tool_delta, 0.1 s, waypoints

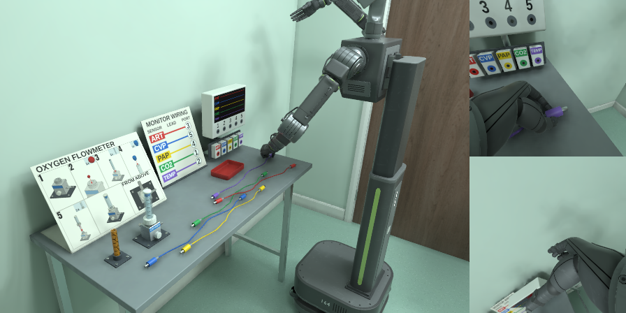R 326 25 1949, -78 34 -53, -40 40 83, 81, tips 13 -10 103, 18 89 104, 3 90 105, -11 90 102, -24 88 86. L 197 717 1665, 30 82 48, 86 -1 -52, 5, tips 13 -28 104, 13 -53 105, 5 -36 61, -8 -34 55, -18 -33 50. Base. Camera 736, 1 40 92, 100 -1 0

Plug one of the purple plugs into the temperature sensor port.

R500500501500500500500 L512495484510505474495t501485495i502514495m500500496r500500498l501500497 B500500500
